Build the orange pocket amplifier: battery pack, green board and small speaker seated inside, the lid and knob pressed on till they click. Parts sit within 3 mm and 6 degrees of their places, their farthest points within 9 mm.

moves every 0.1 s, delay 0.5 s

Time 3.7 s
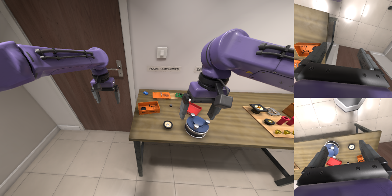C537 R546569310500600500400500502094e610532260 L450585352500600500400500502094e432517271

hold
B501500498
B502500491
R500500500 B504500482
B506500472
L502500501 B509500464
R501500500 B511500456
R501500500 B513499448
L501500500 B514499441
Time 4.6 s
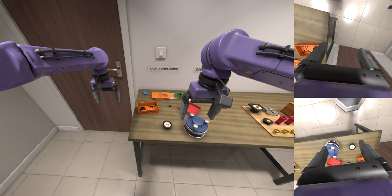C537 R546569310500600500400500502094e610532260 L450585352500600500400500502094e432517271

B515499435
B517499430
R501500500 B518499424
R501500500 L501500501 B519499421
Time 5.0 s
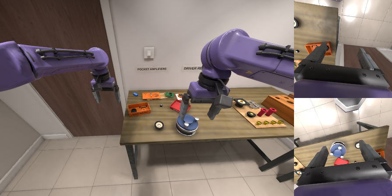C537 R546569310500600500400500502094e610532261 L450585352500600500400500502094e431517270

B520498418
B521498415
B521498415
B520498416
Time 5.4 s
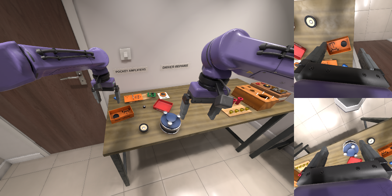C537 R546569310500600500400500502094e610532259 L451585352500600500400500502094e432517272

B520498417
B520498418
B519498421
B518498425
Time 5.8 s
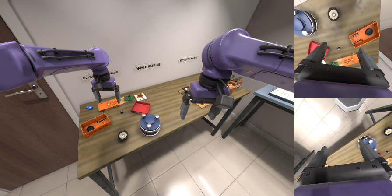C537 R546569310500600500400500502094e609532261 L451585352500600500400500502094e431517268

B517499431
B516499436
B514499442
L499500499 B512499448
